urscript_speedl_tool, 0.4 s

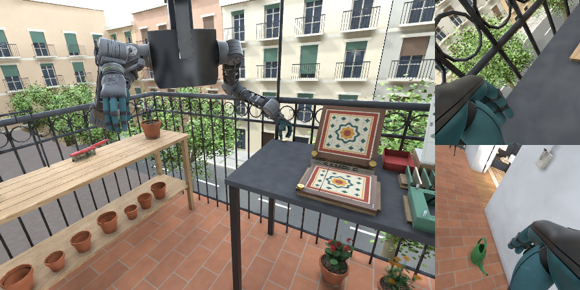R -282 158 630, 0 100 0, 23 0 -97, 96, tips 15 -12 123, 21 106 124, 4 106 125, -13 107 122. L 387 467 1277, 0 100 0, -86 0 -51, 37, tips 15 -21 124, 23 -73 125, 6 -73 125, -10 -40 66. Base. Camera 533, -2 36 93, 100 6 0

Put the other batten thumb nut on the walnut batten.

speedl(in_tool([0.000, 0.000, 0.000, 0.00, 0.00, 0.00]), a=5) # right
rq_move(0) # right
set_thumb([0.000, 0.000, 0.000]) # right
set_index([0.000, 0.000, 0.000]) # right
set_middle([0.000, 0.000, 0.000]) # right
set_ring([0.000, 0.000, 0.000]) # right
speedl(in_tool([-0.082, -0.077, 0.042, 0.01, -0.01, -0.29]), a=5) # left
rq_move(156) # left
set_thumb([0.000, 0.000, 0.000]) # left
set_index([0.000, 0.000, 0.000]) # left
set_middle([0.000, 0.000, 0.000]) # left
set_ring([0.000, 0.000, 0.000]) # left
set_base([0.000, 0.000, 0.000])
